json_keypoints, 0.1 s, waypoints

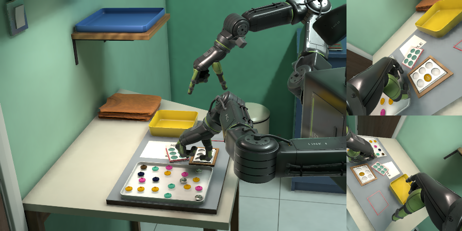R 303 -399 173, 0 0 -100, 100 0 0, 72, tips 15 -12 123, 15 105 124, 6 43 74, -10 40 66, -21 39 60. L 404 -192 38, 4 -2 -100, -85 53 -4, 17, tips 17 -24 107, 17 -69 108, 6 -43 74, -10 -41 65, -21 -39 59. Base. Camera 685 1013 752, -17 -89 -42, -98 21 -5
{"right": {"points": [303.2, -399.3, 293.0, 257.4, -399.0, 172.9, 349.1, -399.0, 173.0], "thumb": [15.1, -12.3, 123.0], "index": [14.9, 105.4, 123.6], "middle": [6.1, 43.5, 74.5], "ring": [-9.8, 40.3, 66.4], "little": [-21.2, 38.8, 59.6]}, "left": {"points": [399.7, -190.3, 157.8, 388.3, -182.3, 37.1, 419.9, -201.9, 38.6], "thumb": [16.6, -24.1, 106.6], "index": [17.1, -69.2, 107.5], "middle": [6.3, -43.5, 74.0], "ring": [-9.8, -41.3, 64.8], "little": [-21.0, -39.0, 59.2]}, "base": [0.0, 0.0, 0.000]}

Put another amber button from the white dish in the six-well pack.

{"right": {"points": [303.9, -399.2, 292.8, 257.7, -399.0, 172.8, 350.1, -399.0, 172.8], "thumb": [14.9, -12.0, 123.1], "index": [14.8, 105.7, 124.2], "middle": [5.7, 43.7, 74.3], "ring": [-10.0, 39.7, 66.1], "little": [-20.8, 39.4, 59.3]}, "left": {"points": [481.7, -130.8, 156.0, 469.9, -123.3, 35.3, 502.5, -142.2, 36.8], "thumb": [16.6, -23.8, 106.5], "index": [17.1, -69.2, 107.6], "middle": [6.3, -43.5, 73.7], "ring": [-9.9, -40.2, 65.6], "little": [-21.4, -39.1, 58.7]}, "base": [0.1, 0.2, 0.000]}
